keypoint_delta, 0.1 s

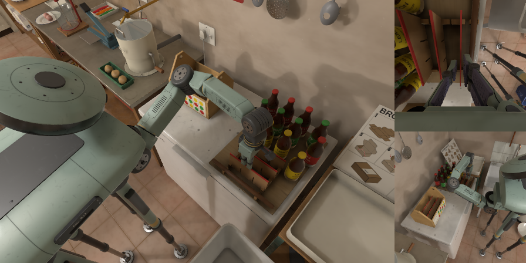R 130 797 429, 0 100 0, -70 0 -71, 13. Base. Camera 945, -7 81 59, 100 8 0

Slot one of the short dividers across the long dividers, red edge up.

R502502498501500499501501499
